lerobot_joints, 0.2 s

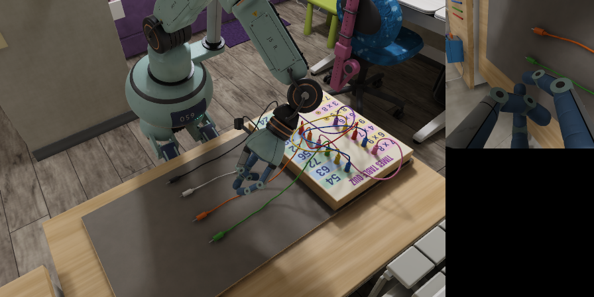R joints -6 30 89 -54 67 -37, 531 -125 139, 2 -73 -68, 29 66 -70, 19, tips 0 28 101, 10 6 147, -10 6 146. Torso joints 120. Base. Camera 948 -386 780, -61 34 -72, 54 84 -7
{"j1.pos": -6.2, "j2.pos": 29.9, "j3.pos": 89.0, "j4.pos": -53.7, "j5.pos": 67.0, "j6.pos": -37.3, "grip.pos": 13, "thumb_x.pos": 0.0, "thumb_y.pos": 28.3, "thumb_z.pos": 101.3, "index_x.pos": 10.5, "index_y.pos": 6.2, "index_z.pos": 146.6, "middle_x.pos": -10.4, "middle_y.pos": 6.2, "middle_z.pos": 146.5, "t1.pos": 120.2, "forward.pos": 0.0, "left.pos": 0.0, "turn_left.pos": 0.0}

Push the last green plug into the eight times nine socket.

{"j1.pos": -4.2, "j2.pos": 34.0, "j3.pos": 89.1, "j4.pos": -55.7, "j5.pos": 63.3, "j6.pos": -46.8, "grip.pos": 13, "thumb_x.pos": 0.0, "thumb_y.pos": 28.1, "thumb_z.pos": 101.7, "index_x.pos": 10.9, "index_y.pos": 5.9, "index_z.pos": 146.4, "middle_x.pos": -10.3, "middle_y.pos": 6.2, "middle_z.pos": 146.5, "t1.pos": 120.2, "forward.pos": -0.1, "left.pos": -0.1, "turn_left.pos": 0.0}
